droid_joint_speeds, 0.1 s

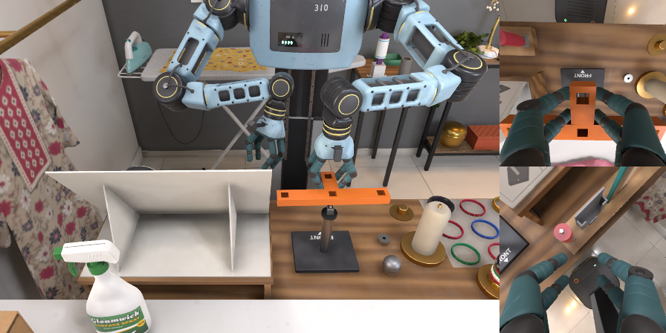R joints 42 33 -83 132 -150 113 37, 306 -104 145, 27 -21 -94, -63 -78 0, 42, tips 19 -29 131, 19 29 131, -19 29 131, -19 -29 131. L joints 71 29 -80 98 -107 93 164, 457 73 209, 1 0 -100, -11 99 0, 27, tips 19 22 130, 19 -22 130, -19 -22 130, -19 22 130. Torso joints 832. Base. Camera 1148 -25 780, -78 -11 -61, -12 99 -2

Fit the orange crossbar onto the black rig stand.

[0.00, 0.00, 0.00, 0.00, 0.00, 0.00, 0.00, 0.63, 0.000, 0.000, 0.000, 0.000, 0.000, 0.000, 0.000, 0.000, 0.000, 0.000, 0.000, 0.000, -0.06, 0.03, -0.04, 0.07, -0.12, -0.10, 0.05, 0.89, 0.000, 0.000, 0.000, 0.000, 0.000, 0.000, 0.000, 0.000, 0.000, 0.000, 0.000, 0.000, 0.000, 0.000, 0.000, 0.00]
